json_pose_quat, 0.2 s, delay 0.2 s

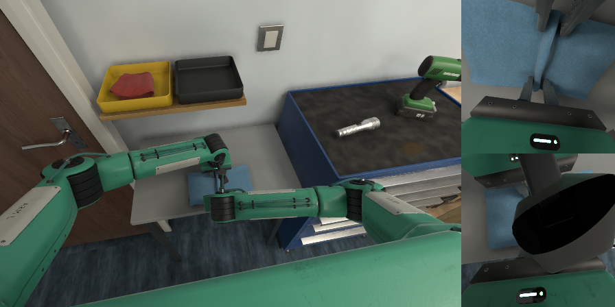R 496 -37 801, 57 0 -82, 1 -100 1, 20. L 600 -39 799, 15 0 -99, -1 100 0, 22. Base. Camera 129 -13 1520, 61 -11 -78, -18 -98 0
{"right": {"position": [0.496, -0.037, 0.801], "rotation": [0.002, 0.954, 0.005, 0.300], "gripper": 0.020}, "left": {"position": [0.600, -0.039, 0.799], "rotation": [0.077, -0.004, 0.997, 0.000], "gripper": 0.022}, "base": [0.000, 0.000, 0.000]}

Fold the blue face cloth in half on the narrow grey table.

{"right": {"position": [0.497, -0.045, 0.798], "rotation": [0.001, 0.954, 0.006, 0.300], "gripper": 0.006}, "left": {"position": [0.600, -0.045, 0.795], "rotation": [0.076, -0.004, 0.997, 0.001], "gripper": 0.007}}
